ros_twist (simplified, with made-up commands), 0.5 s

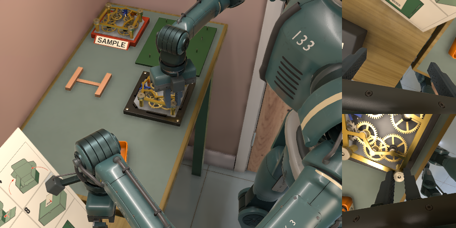R 337 -192 64, -1 -1 -100, -93 -36 2, 18. L 456 204 137, 0 0 -100, 0 -100 0, 110. Base. Camera 331 665 940, 1 -68 -73, -100 -3 1

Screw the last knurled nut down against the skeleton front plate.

right_twist: {linear: {x: 0.001, y: 0.000, z: 0.000}, angular: {x: 0.00, y: 0.00, z: -0.05}}
right_gripper: {position: 0.028}
left_twist: {linear: {x: 0.000, y: 0.000, z: 0.000}, angular: {x: 0.00, y: 0.00, z: 0.00}}
left_gripper: {position: 0.110}
cmd_vel: {linear: {x: 0.000, y: 0.000}, angular: {z: 0.000}}
